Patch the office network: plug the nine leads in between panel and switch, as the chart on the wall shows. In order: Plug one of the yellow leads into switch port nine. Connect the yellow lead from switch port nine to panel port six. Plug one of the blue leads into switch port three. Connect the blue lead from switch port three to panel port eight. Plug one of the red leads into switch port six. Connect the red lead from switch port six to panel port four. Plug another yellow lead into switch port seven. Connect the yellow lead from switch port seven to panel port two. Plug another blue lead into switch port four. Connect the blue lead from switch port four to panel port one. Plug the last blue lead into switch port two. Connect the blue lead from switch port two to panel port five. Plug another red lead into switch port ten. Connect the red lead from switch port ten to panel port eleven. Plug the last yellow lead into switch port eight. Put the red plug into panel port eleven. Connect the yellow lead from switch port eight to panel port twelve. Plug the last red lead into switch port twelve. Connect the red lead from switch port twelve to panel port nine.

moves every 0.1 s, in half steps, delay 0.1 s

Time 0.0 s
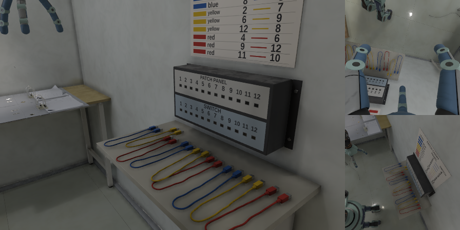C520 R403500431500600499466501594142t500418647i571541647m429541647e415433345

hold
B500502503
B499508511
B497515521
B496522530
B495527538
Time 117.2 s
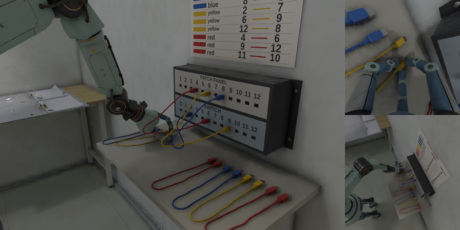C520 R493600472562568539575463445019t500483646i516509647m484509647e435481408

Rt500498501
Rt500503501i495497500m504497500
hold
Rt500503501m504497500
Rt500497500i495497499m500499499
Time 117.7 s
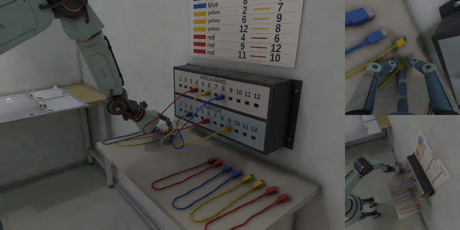C520 R492600472562568539575463444014t500486646i512507647m486509647e435482408

Rt500497500i495497500m499499499
hold
Ri496497500
Rt500499501i499499499m501498499
Rt500503499i495497496m506495497
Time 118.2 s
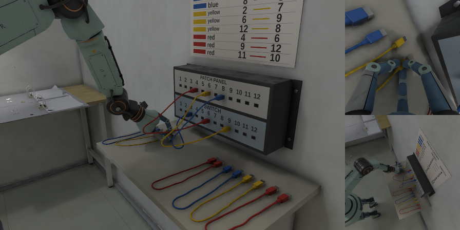C520 R493600472562568539575463444011t500485646i507504647m486509647e435482408

Rt500506497i491495493m511493494
Rt500508496i489494493m513492493
R499498498i490494494
R495492497i491495495m511493494
R491478494
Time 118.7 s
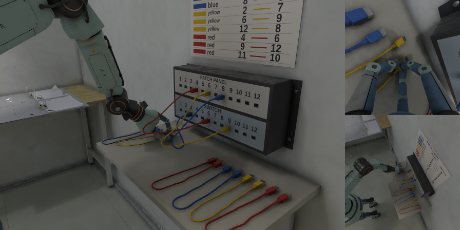C520 R493600472562568539574463444006t500486645i504502644m488508646e435482408

R487464493t500507497i496498498m509493495
R486456490t500505497i500500501m506494496
R488456491t500505498i501500501
R491464494m506493496
R493474496
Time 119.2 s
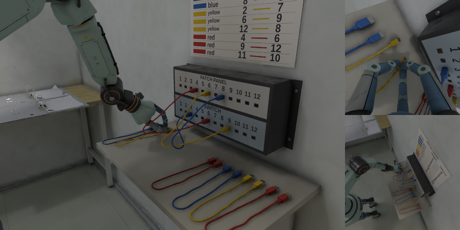C520 R489590470562568539575463445006t500485645i503501644m488508646e433473404

R497486497
hold
hold
Rt500507497m505492496
R499498498
